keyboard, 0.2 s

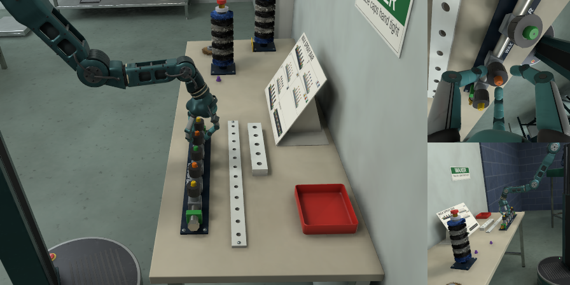R -84 787 1157, -20 98 1, -98 -20 4, 49, tips 0 -33 152, 28 16 152, -28 16 152. Base. Camera 895, -2 58 81, 100 3 0

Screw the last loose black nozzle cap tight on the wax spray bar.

> f2 s1 e1 x9 thumb 0 2 0 index -1 -1 0 middle 1 -1 0
